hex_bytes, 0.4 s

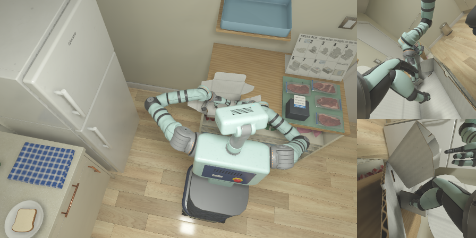R 390 1324 765, 7 74 67, -99 0 11, 0, tips 13 35 104, 17 45 105, 4 44 105. L 258 1247 694, 25 97 5, -97 25 2, 57, tips 12 -5 104, 18 -74 105, 3 -75 105. Base. Camera 2250, -1 90 44, 100 1 0

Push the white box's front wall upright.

800800800800800800FFF800800800800800800800800800AD57EC7B3B1F7DF69849B800800800800800800800800800800800800
